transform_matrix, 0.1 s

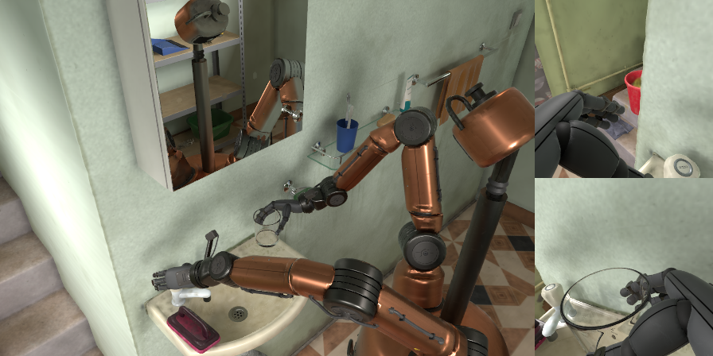R 451 -259 1090, 55 66 -51, 76 -64 0, 68, tips 13 0 105, 17 81 105, 4 80 105, -10 78 102. L 680 -47 1109, 30 -69 -66, -92 -40 0, 81, tips 13 9 103, 18 -88 104, 3 -88 105, -10 -88 102. Camera 406 767 1980, 4 -82 -57, -100 -4 0
right matrix: 0.330 0.765 0.553 0.451 0.388 -0.644 0.659 -0.259 0.861 -0.003 -0.509 1.090; gripper: 0.068; thumb: 0.013 0.000 0.105; index: 0.017 0.081 0.105; middle: 0.004 0.080 0.105; ring: -0.010 0.078 0.102
left matrix: 0.260 -0.918 0.300 0.680 -0.610 -0.397 -0.685 -0.047 0.748 -0.005 -0.663 1.109; gripper: 0.081; thumb: 0.013 0.009 0.103; index: 0.018 -0.088 0.104; middle: 0.003 -0.088 0.105; ring: -0.010 -0.088 0.102

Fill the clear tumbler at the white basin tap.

right matrix: 0.278 0.842 0.462 0.466 0.420 -0.539 0.730 -0.224 0.864 -0.009 -0.504 1.054; gripper: 0.054; thumb: 0.016 0.045 0.096; index: 0.017 0.057 0.106; middle: 0.004 0.066 0.104; ring: -0.010 0.071 0.102
left matrix: 0.255 -0.921 0.294 0.685 -0.619 -0.389 -0.682 -0.055 0.743 -0.008 -0.670 1.096; thumb: 0.013 0.007 0.104; index: 0.018 -0.086 0.105; middle: 0.003 -0.087 0.105; ring: -0.010 -0.087 0.102
